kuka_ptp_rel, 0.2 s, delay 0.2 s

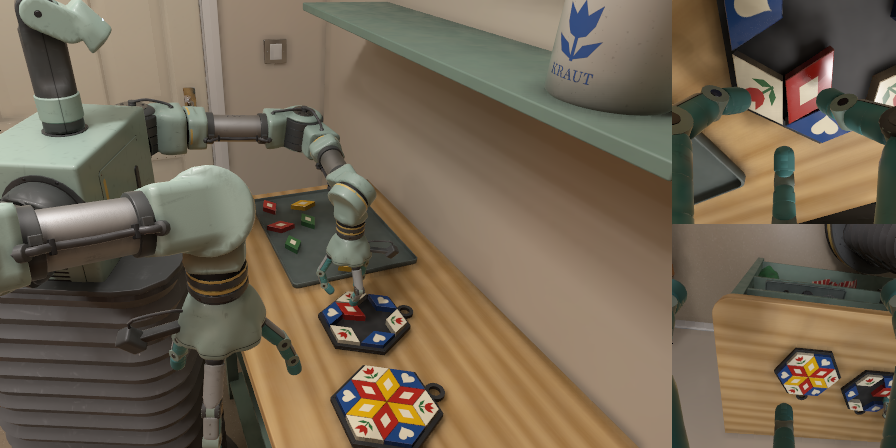R joints -16 119 26 120 -92 99 99, 355 -374 284, 0 0 -100, 0 100 0, 142, tips 0 -82 147, 71 41 147, -71 41 147. L joints 85 27 -96 97 -126 99 -27, 503 106 58, 1 0 -100, 39 -92 0, 55, tips 0 35 146, 31 -18 147, -31 -17 146. Torso joints 394. Base. Camera 468 -773 749, 0 86 -51, 100 2 4

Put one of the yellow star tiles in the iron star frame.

R: PTP_REL {A1 -0.05, A2 -0.13, A3 -0.12, A4 0.00, A5 -0.11, A6 -0.09, A7 -0.04}
L: PTP_REL {A1 -0.76, A2 7.20, A3 0.83, A4 3.54, A5 -0.17, A6 0.11, A7 1.01}
L: GRIP(55.4)
SET_torso({t1 0.9})
